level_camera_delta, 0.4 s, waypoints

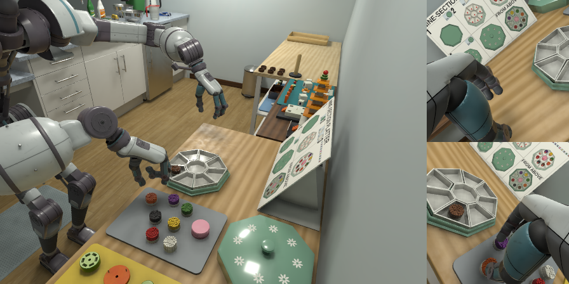R -159 560 623, 2 100 1, 99 -2 11, 27, tips 21 25 153, 22 91 155, 9 54 91. L 6 511 1013, 0 100 0, -84 0 55, 59, tips 21 -18 153, 33 -98 154, 9 -98 154. Base. Camera 647, 3 55 84, 100 -5 0

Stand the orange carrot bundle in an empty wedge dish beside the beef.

R493511484500500501499t500500500i500499500m500500502 L500500500499501500501t500500500i500500500m500500500 B501500500
